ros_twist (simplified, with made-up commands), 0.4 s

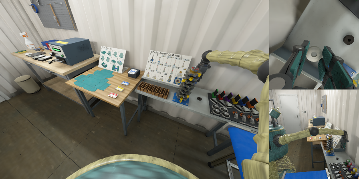R 954 -525 115, 1 -1 -100, -100 4 -1, 31. Base. Camera 135 8 615, 76 8 -64, 11 -99 0

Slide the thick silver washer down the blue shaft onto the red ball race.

twist: {linear: {x: -0.077, y: 0.096, z: 0.244}, angular: {x: 0.01, y: 0.00, z: 0.90}}
gripper: {position: 0.000}
cmd_vel: {linear: {x: 0.000, y: 0.000}, angular: {z: 0.000}}
